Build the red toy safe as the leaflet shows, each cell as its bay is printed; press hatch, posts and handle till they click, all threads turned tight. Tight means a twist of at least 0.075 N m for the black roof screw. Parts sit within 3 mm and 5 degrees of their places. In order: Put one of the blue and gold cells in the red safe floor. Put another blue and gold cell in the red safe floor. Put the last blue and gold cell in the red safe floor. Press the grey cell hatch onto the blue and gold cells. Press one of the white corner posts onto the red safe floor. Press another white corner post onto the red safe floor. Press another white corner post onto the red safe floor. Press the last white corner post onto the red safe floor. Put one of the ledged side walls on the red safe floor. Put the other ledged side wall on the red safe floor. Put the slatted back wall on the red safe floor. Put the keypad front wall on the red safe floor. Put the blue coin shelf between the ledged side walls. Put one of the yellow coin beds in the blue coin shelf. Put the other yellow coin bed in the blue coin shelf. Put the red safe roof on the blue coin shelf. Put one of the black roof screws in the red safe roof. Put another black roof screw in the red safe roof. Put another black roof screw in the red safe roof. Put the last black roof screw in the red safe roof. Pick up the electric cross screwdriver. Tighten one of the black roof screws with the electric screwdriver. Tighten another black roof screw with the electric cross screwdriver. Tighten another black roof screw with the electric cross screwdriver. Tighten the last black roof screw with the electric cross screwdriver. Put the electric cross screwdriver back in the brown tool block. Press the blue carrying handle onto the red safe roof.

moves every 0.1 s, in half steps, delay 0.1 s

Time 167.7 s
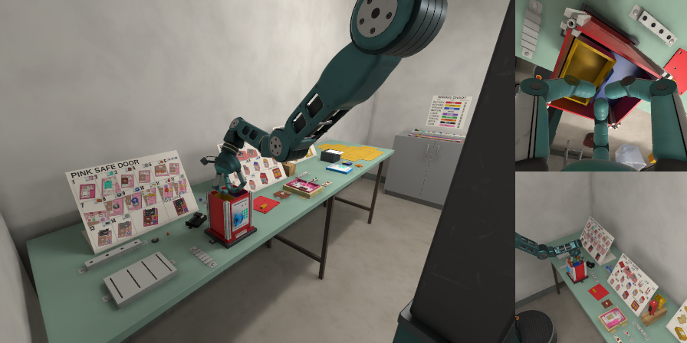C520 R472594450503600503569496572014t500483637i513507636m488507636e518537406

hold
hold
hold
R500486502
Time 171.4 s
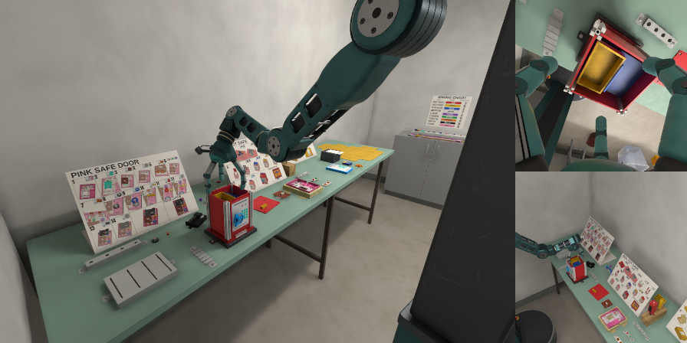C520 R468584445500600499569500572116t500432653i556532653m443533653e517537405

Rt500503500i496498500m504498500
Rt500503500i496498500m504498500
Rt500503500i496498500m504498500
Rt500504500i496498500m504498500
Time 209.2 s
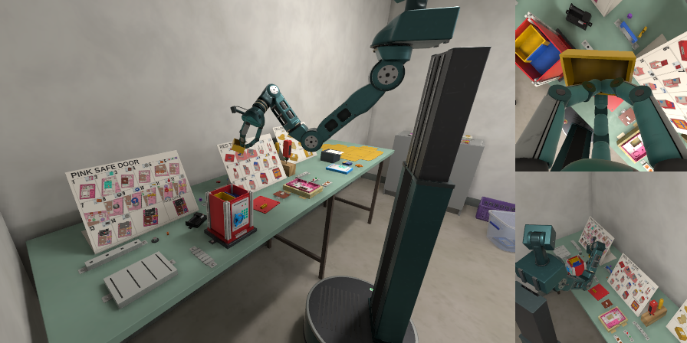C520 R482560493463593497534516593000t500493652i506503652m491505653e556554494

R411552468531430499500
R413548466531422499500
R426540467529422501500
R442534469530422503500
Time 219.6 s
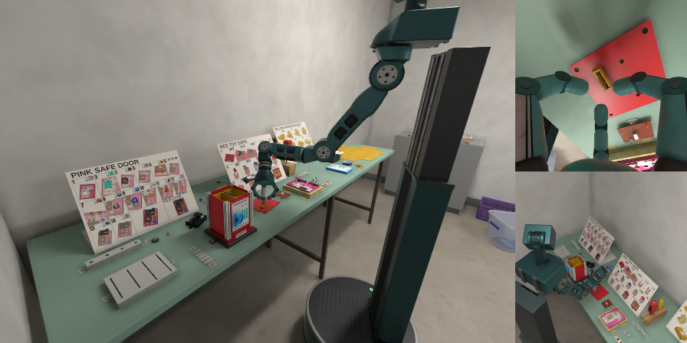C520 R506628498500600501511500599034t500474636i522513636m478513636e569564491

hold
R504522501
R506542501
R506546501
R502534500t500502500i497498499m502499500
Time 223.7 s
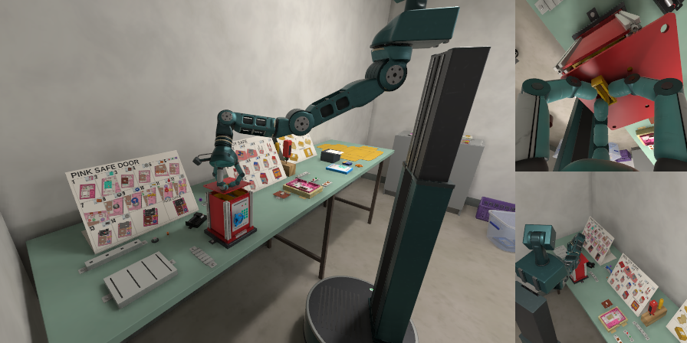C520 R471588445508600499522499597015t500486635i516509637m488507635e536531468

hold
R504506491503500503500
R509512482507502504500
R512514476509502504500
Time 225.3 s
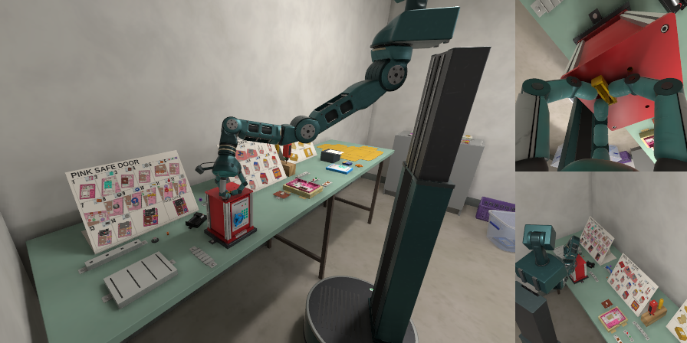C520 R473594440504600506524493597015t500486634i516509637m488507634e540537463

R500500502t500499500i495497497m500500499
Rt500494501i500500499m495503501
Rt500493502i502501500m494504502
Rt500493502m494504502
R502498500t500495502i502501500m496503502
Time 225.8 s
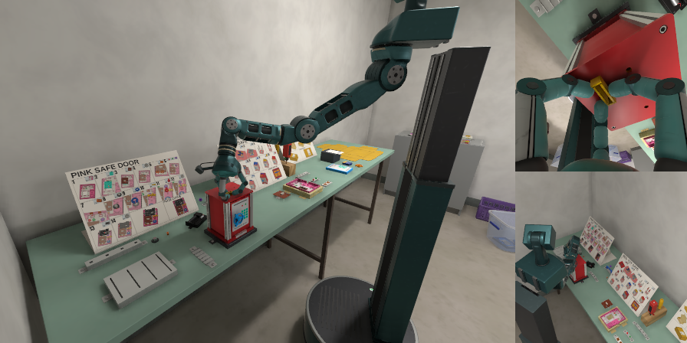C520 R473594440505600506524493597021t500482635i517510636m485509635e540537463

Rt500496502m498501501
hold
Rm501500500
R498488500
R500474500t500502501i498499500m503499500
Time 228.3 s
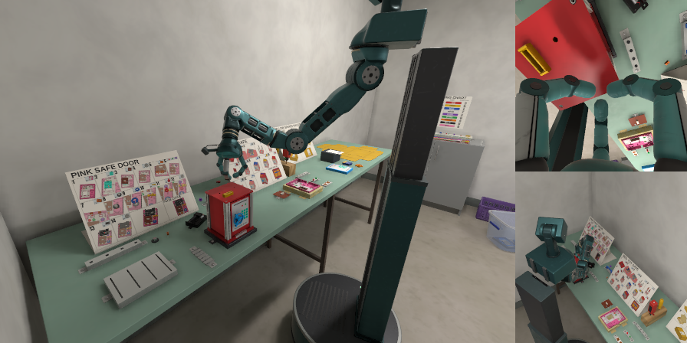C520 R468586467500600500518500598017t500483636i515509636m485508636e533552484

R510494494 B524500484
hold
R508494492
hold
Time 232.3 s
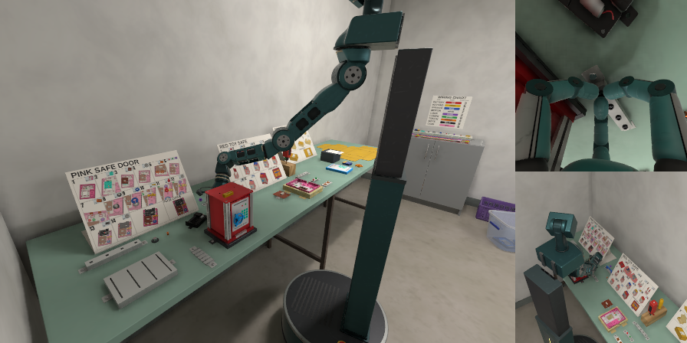C520 R459636479499600501523500597006t500488636i510506636m491505633e524553493

Rt500503498i494497496m504497498
Rt500504498i494496496m504498499
Ri493496496
Rt500505497i492496495m505497498
Rt500506497i492495494m506497497
hold
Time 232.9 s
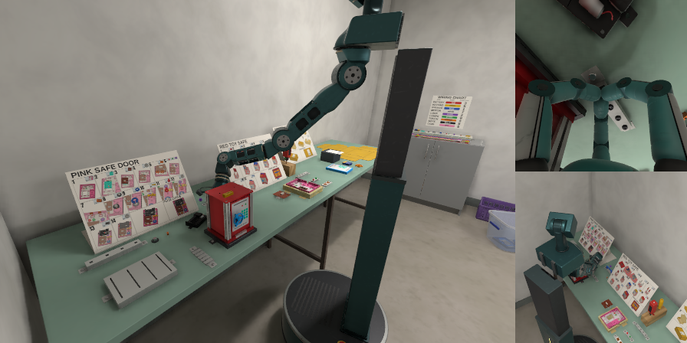C520 R459636479499600500523500597001t500491635i508505635m494504633e524553493

Ri491495494
Rm506496497
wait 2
R502502500t500503498i495497497m503498498
R500498500500500500500t500500499i499500500m500500499
R504496501t500499500i501501500m499500500
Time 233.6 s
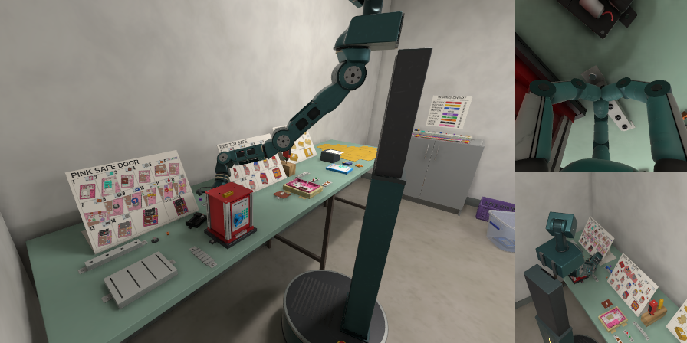C520 R459635479499600501523500597000t500491635i508504635m493504633e524553493

R506496501t500497500i503502500m497502501
R506502501t500495501i504503500m496503502
R504508501500500498500t500496501i504502501m495503503
R500508500
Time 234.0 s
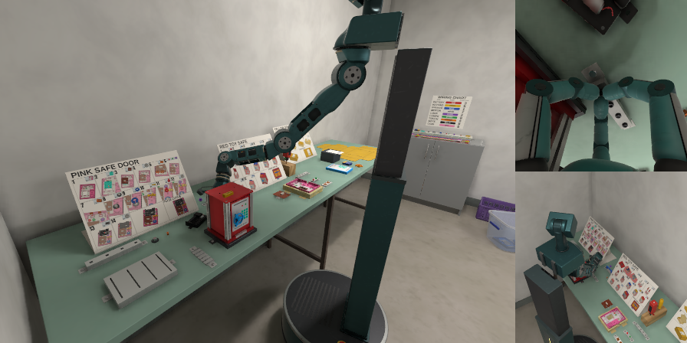C520 R460635479499600501523500597008t500487635i511506635m490506634e526554493

Rt500499501
hold
Rt500502501i498499501m501499501
Rt500501500i498499499m501499500
Rt500504498i494497496m505497497
Rt500507496i491495493m509495494
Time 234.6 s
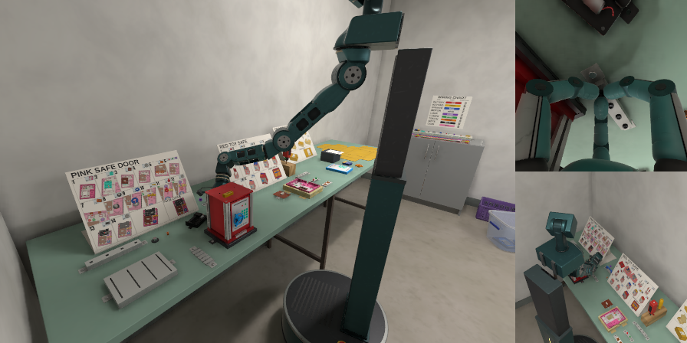C520 R460636479500600501523499597008t500488636i511506636m489506636e525553493

Ri491495494m509495494
Rt500503498i495497497m505497497
Rt500504498i494497496m506497496
Rt500504497i493496495m507496495
Rt500505497
Ri492496494m508496494
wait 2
R500496500
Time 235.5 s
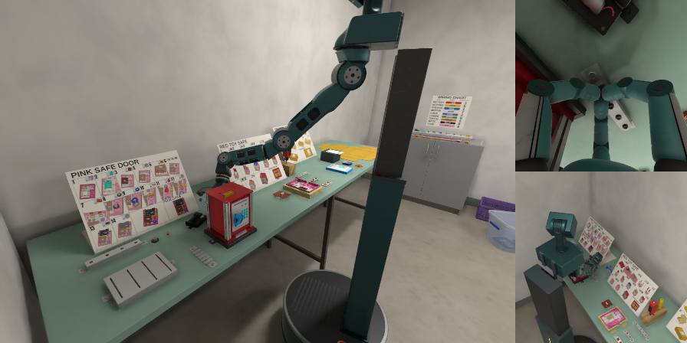C520 R460636479500600501523499597004t500490635i509505635m491505635e525553493

R500490500
R500484500
R500478500
R498464500498500500500
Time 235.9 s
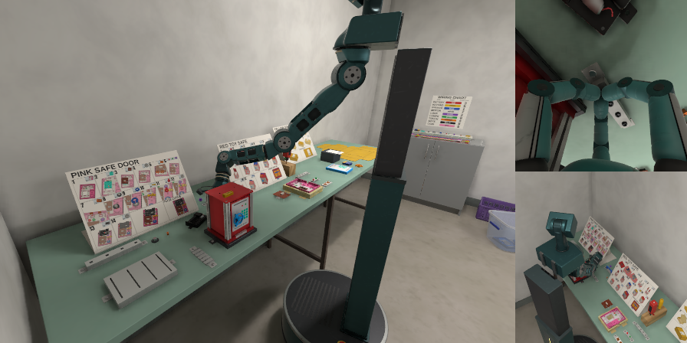C520 R460634479500600501523499597004t500490635i509505635m491505635e526554493

R494448499
R477426492
R463410483499500498500
R454394470
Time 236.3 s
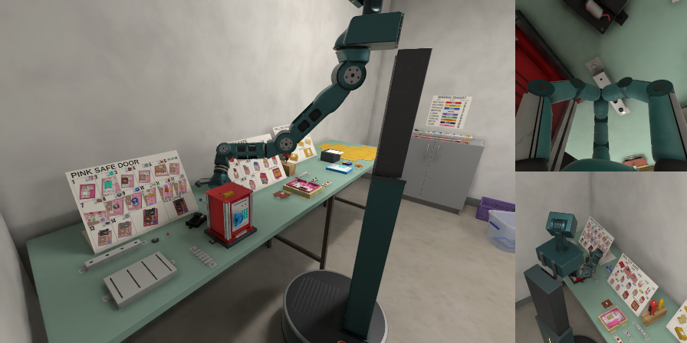C520 R459626478500600500523500597004t500490635i509505635m491505635e527555492

R457388457
R467388440
R483398428
R498418417502498500500
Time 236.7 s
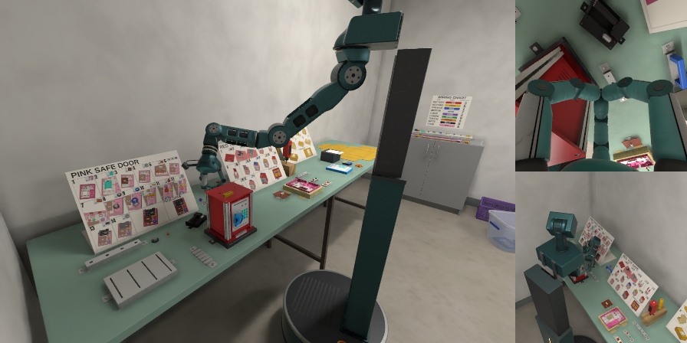C520 R449601469501600499523501597004t500490635i509505635m491505635e519547488

R511444412
R517472422
R517492440500500500500
R510508467
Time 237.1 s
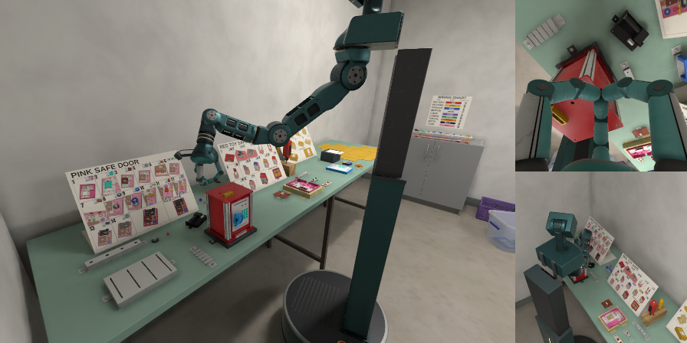C520 R451588452500600500522500598004t500490635i509505635m491505635e518545479

R502514490
hold
R500504502
hold
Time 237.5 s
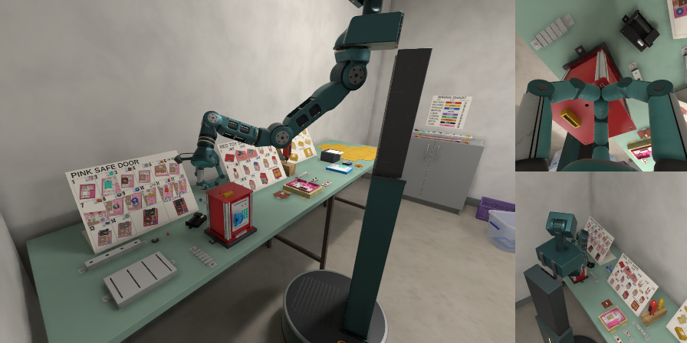C520 R452589448500600500522500598004t500490635i509505635m491505635e519546477

hold
R502504500502502500500
R501510502
R500512500
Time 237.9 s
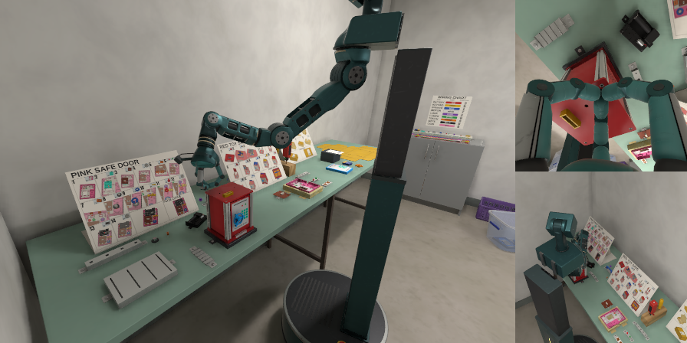C520 R452590448500600501523499597004t500490635i509505635m491505635e519546477

R500512500
R500510500
R500510500
hold
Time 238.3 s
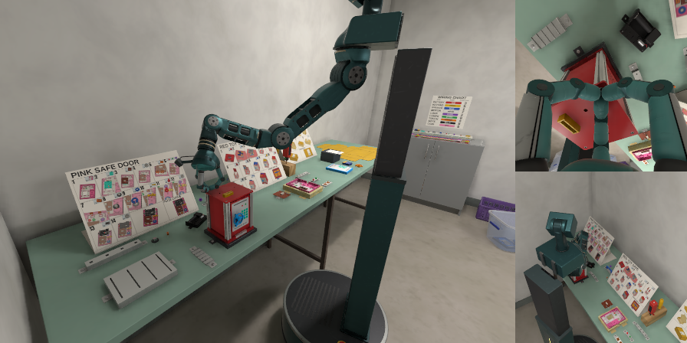C520 R452592448500600501523499597004t500490635i509505635m491505635e520547477

R500502500
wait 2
R500500500t500502498i496498497m504498497
R500498500t500499500i499500500m501500500
R500496500i501500500m499500500
R500494500t500498500i502501500m498501500
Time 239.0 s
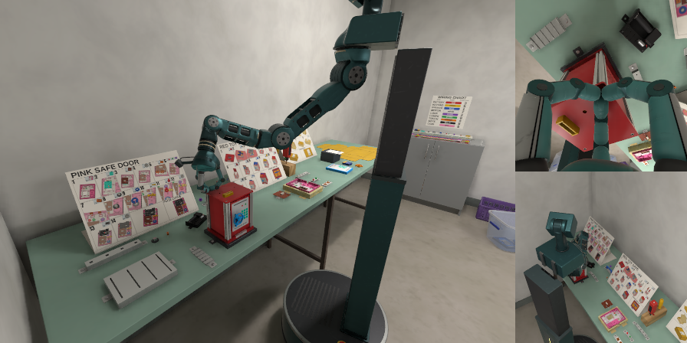C520 R452593448500600501523499597004t500490635i509505635m491505635e520547477

R500486500t500497500i503502500m497502500
R500480500t500495501i504502501m496502501
R500484500i504502501m496502501
Rt500497501i503502501m497502501
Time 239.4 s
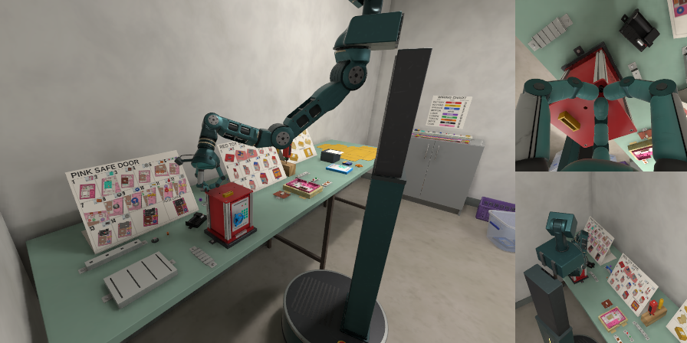C520 R452590448500600501523499597010t500487635i512507635m489507635e519546477

Rt500498501
hold
R500498502
R496490516498502500500
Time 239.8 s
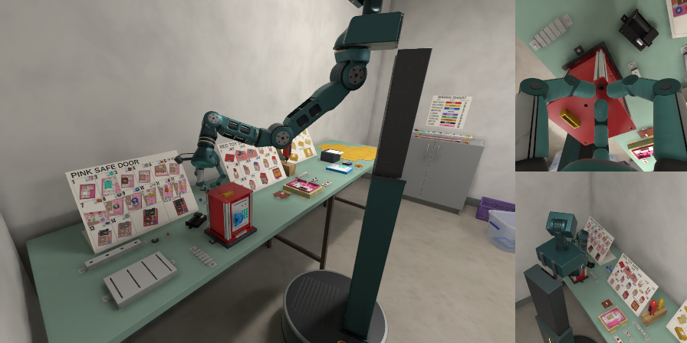C520 R452590448500600501523499597017t500483636i514508636m486508636e519546477

R492484533
R487498561498504500500
R486520583497504497500
R496552594497504497500
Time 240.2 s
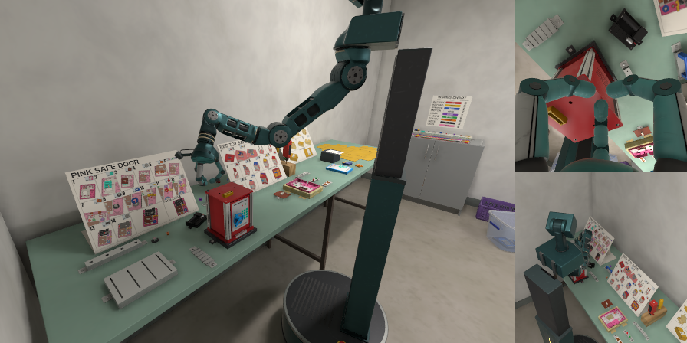C520 R450589457500600500525500597017t500483636i514508636m486508636e518546481

R507576590499504498500
R524600580499508498500
R537608567500510500500
R549614551501512502500
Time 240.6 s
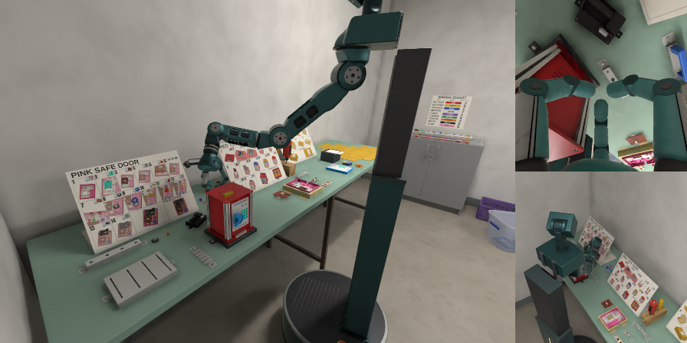C520 R452606475503600498530502596017t500483636i515508636m486508636e521549491

R555606538501514502500
R550588525503514503500
R538566513505510503500
R521534505503506503500
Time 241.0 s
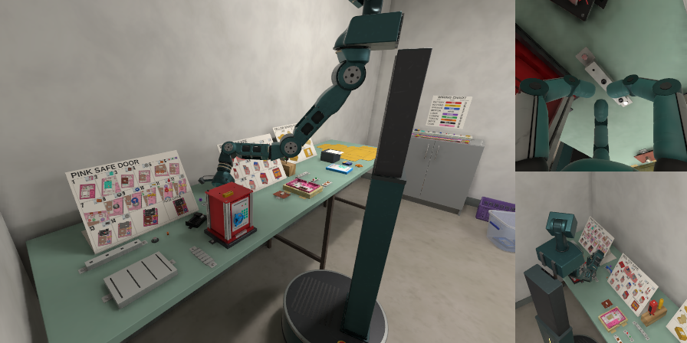C520 R463627482501600499538501592017t500483636i515508636m486508636e533560494

hold
R500500500
hold
R500504500t500502500i498499500m502499500
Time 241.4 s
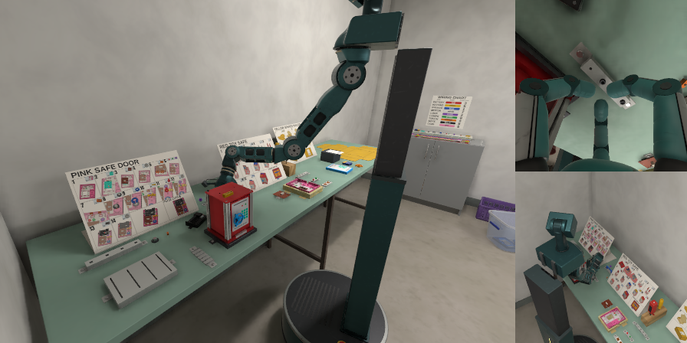C520 R464629483500600500540500592017t500483636i515508636m486508636e537562494

R498514501t500502499i498499499m502499499
R495526503500498500500t500502500i499499501m501499501
R497530503t500502499i498499499m502499499
R500524502t500505497i494497496m506497496
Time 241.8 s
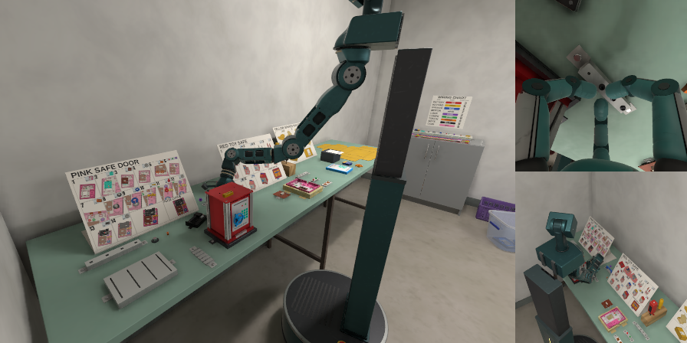C520 R464633483500600500539500592014t500485636i513508636m487508636e535562494

R500516500t500501499i498499499m502499499
R500508500500500500500t500499501i501501501m499501501
R500504500i503502503m497502503
hold
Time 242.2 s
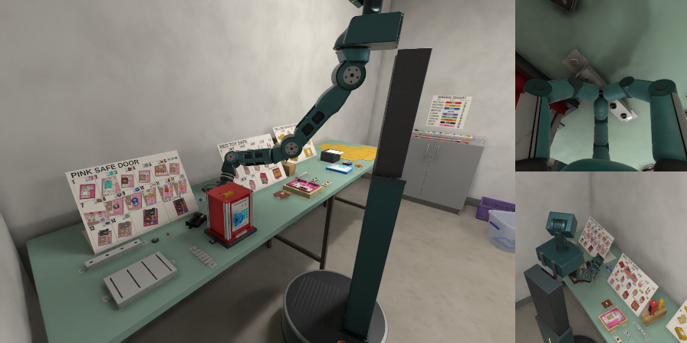C520 R464636483500600500539500592008t500487634i511506635m489506634e534561494

Rt500498503
Rt500501502i499499501m500500502
Rt500500501i499499500m500500501
Rt500503498i495497496m505497497
Rt500506496i491495493m509495494
Rt500507496i491495494m509495494
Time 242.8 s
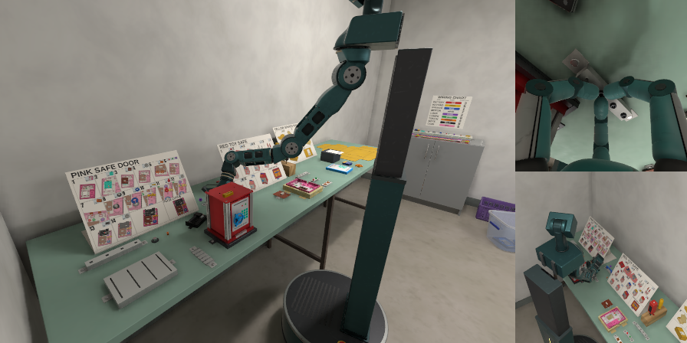C520 R464636483500600500539500592007t500488635i510506635m490506635e534561494

Rt500503499i495497498m505497497
hold
hold
Ri495497497
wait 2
R500498500
R500492500
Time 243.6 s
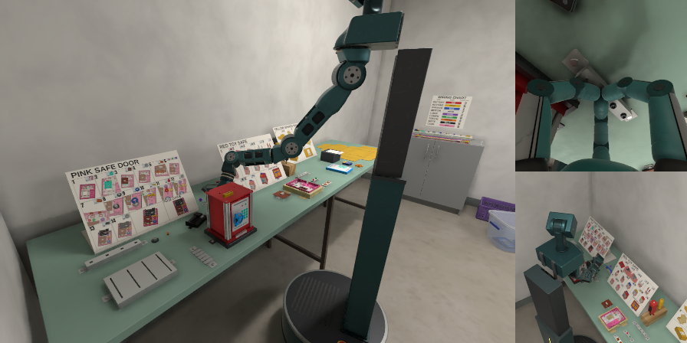C520 R464636483500600500539500592004t500489635i509505634m491505635e534561494

R500488500
R500482500t500503498i494497496m506497496
R500466500t500504497i494496495m506496495
R500448500i493496494m507496495
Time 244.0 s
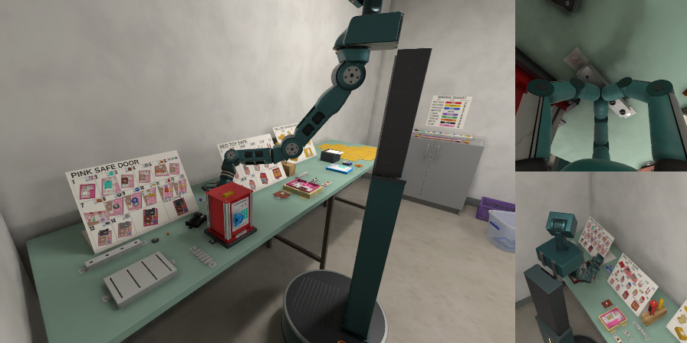C520 R464634484500600500539500592004t500489635i509505635m491505635e535561494

R499424504499504498500t500505497i492496494m508496494
R499404504499508498500
R501388496498512500500
R506382485500514500500
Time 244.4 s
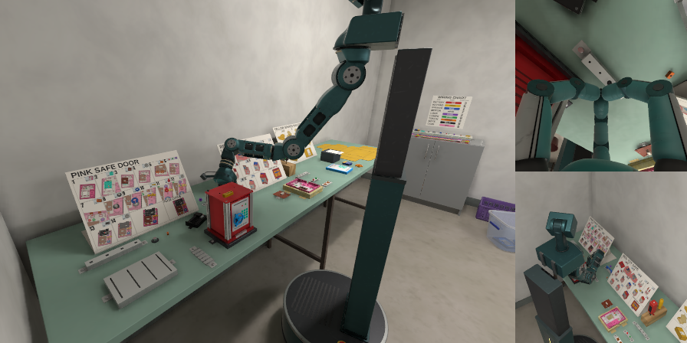C520 R464621484500600499541500591004t500490635i509505635m491505635e536562494

R511388474502514499500
R516398467502512499500
R523420458500510498500
R526444451500508498500
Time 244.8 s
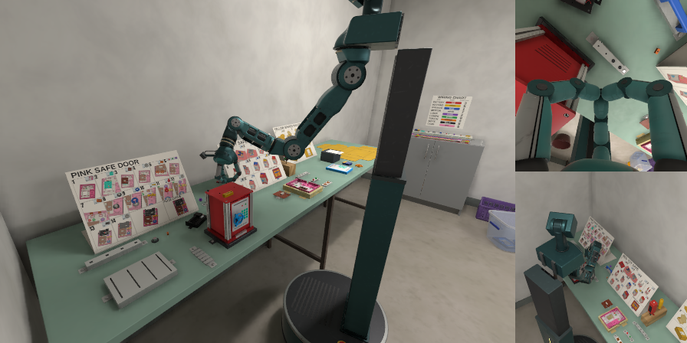C520 R466595479500600500550500586004t500490635i509505635m491505635e536562492

R526474453500506498500
R522494462502504499500
R513508479
R506514493500502500500
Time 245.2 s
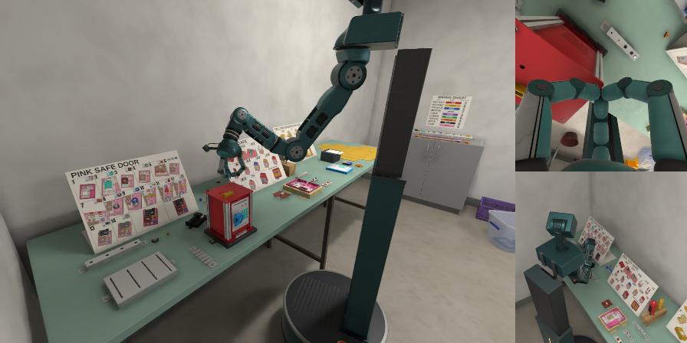C520 R471588471500600501554499584004t500490635i509505635m491505635e537563487

hold
hold
hold
hold
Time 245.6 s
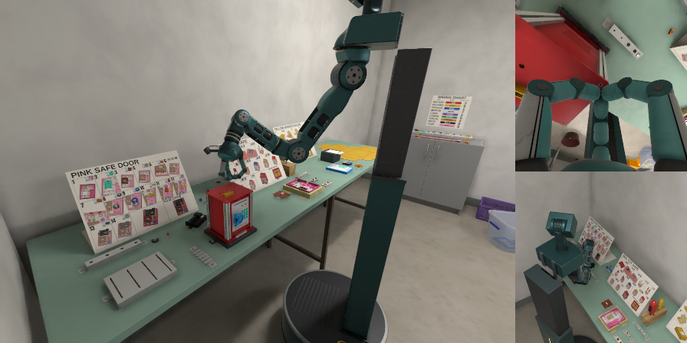C520 R472590469500600501555499583004t500490635i509505635m491505635e539564487

R500506498498498500500
R500510498
R500512500
R500512500500500502500
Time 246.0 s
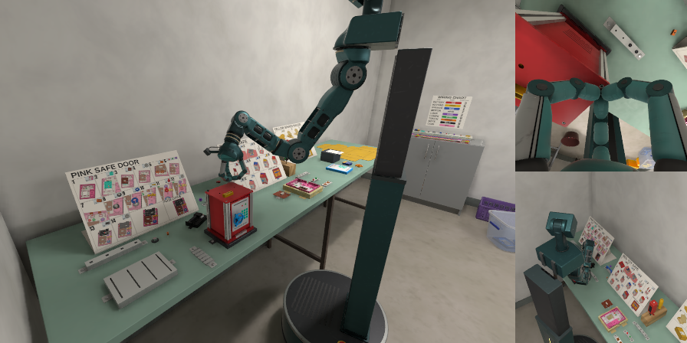C520 R472591469501600500554500584004t500490635i509505635m491505635e539564487

R500512500
R500510500
R500506500
hold
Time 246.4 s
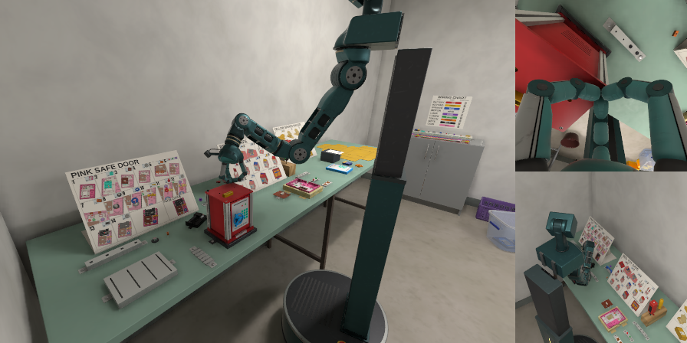C520 R472593469500600500554500584004t500490635i509505635m491505635e540565487

hold
Rt500502498i496498497m504498497
R499500498t500501500i499500500m501500500
R499498498t500499500i501500500m499500500
R499496498t500498500i502501500m498501500
R500486500t500497500i503501500m497501500
R500480500t500496500i503502500m497502500
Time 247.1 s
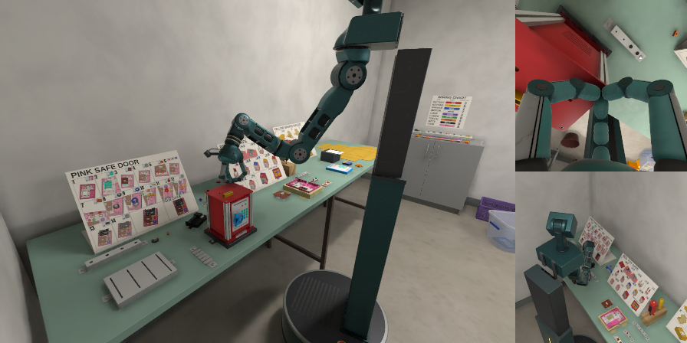C520 R472593469500600500554500584005t500489635i509505635m490506635e540565487

R500484500t500496501i504502501m496502501
Rt500496501
Ri503501501
Rm498501501
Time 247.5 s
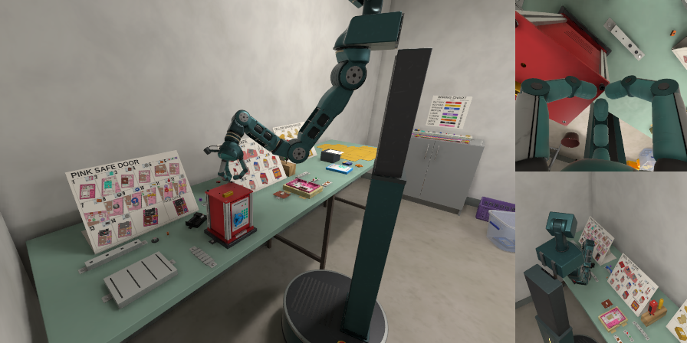C520 R472590469500600500554500584015t500484636i513508636m486508636e539564487

R499500504
R495494513
R490490524
R482502541498502500500
R478524554
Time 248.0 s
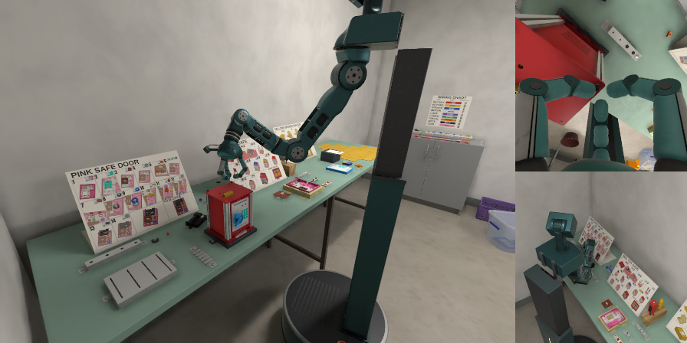C520 R471589471500600500554500584017t500483636i515508636m485509636e538563488

R481550553498502500500
R489572545500502500500
R497594536
R501608529
